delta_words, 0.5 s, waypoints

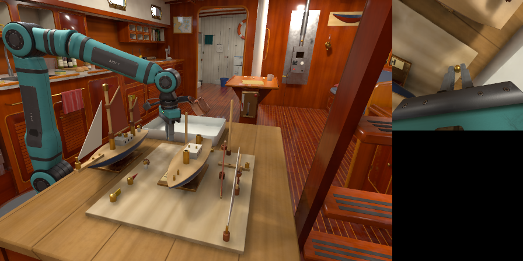R -100 346 859, 0 100 0, -48 0 88, 15. Base. Camera 1224, 1 35 94, 100 -2 0

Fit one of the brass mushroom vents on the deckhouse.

R right 20 up 79 near 98 cw 8 close 5 B500500500
